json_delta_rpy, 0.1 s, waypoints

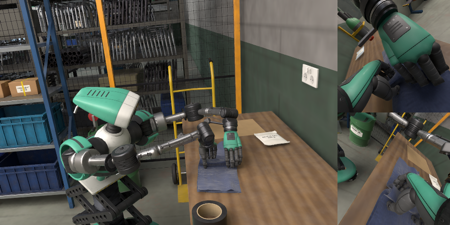R 558 150 16, 0 1 -100, -52 85 0, 43, tips 14 20 124, 21 78 125, 4 79 125, -13 76 121, -28 77 109. L 648 204 15, 1 -1 -100, -53 85 -2, 29, tips 15 -28 123, 20 -71 125, 4 -73 125, -13 -72 121, -27 -75 109. Camera 1200 -800 642, -62 72 -31, 77 63 -10

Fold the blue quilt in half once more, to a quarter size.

{"right": {"position": {"x": 2.6, "y": 1.1, "z": -9.9}, "rotation": {"roll": -0.6, "pitch": 0.7, "yaw": -0.6}, "grip": 0.14, "thumb": {"thumb_x": 2.0, "thumb_y": 20.5, "thumb_z": -4.2}, "index": {"index_x": 0.0, "index_y": -11.2, "index_z": -1.5}, "middle": {"middle_x": 0.0, "middle_y": -6.1, "middle_z": -1.0}, "ring": {"ring_x": 0.0, "ring_y": -2.4, "ring_z": 0.0}, "little": {"little_x": 0.0, "little_y": -1.8, "little_z": 0.0}}, "left": {"position": {"x": 0.8, "y": 2.6, "z": -11.4}, "rotation": {"roll": 1.0, "pitch": 0.7, "yaw": 0.1}, "grip": 0.47, "thumb": {"thumb_x": -0.5, "thumb_y": 13.0, "thumb_z": 2.0}, "index": {"index_x": 1.0, "index_y": -6.1, "index_z": 1.0}, "middle": {"middle_x": 0.0, "middle_y": -4.1, "middle_z": 1.0}, "ring": {"ring_x": 0.0, "ring_y": -3.2, "ring_z": 0.2}, "little": {"little_x": 0.1, "little_y": -4.4, "little_z": -0.1}}}
